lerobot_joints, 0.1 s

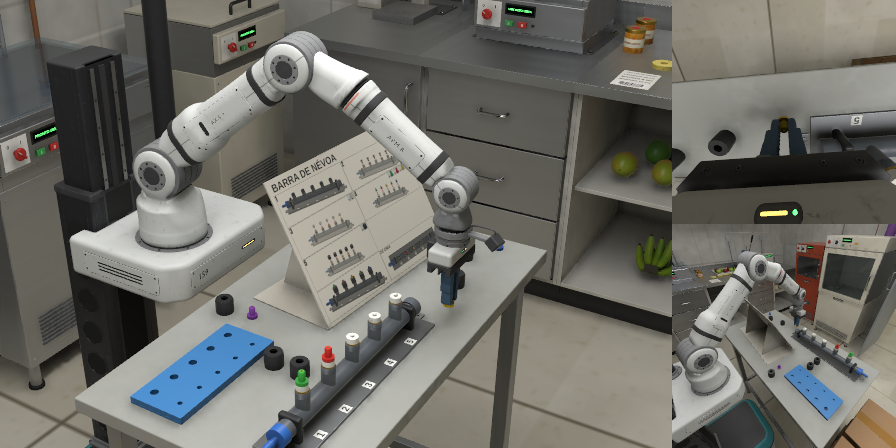R joints -7 44 83 0 53 7, 676 78 46, 0 0 -100, 0 -100 0, 11. Torso joints 495. Camera 1303 -1326 987, -47 75 -46, 85 53 -1
{"j1.pos": -7.1, "j2.pos": 44.2, "j3.pos": 83.4, "j4.pos": 0.1, "j5.pos": 52.6, "j6.pos": 6.9, "grip.pos": 10, "t1.pos": 494.9}

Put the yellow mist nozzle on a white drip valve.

{"j1.pos": -2.4, "j2.pos": 43.7, "j3.pos": 80.9, "j4.pos": 0.0, "j5.pos": 55.7, "j6.pos": 2.3, "grip.pos": 7, "t1.pos": 494.9}
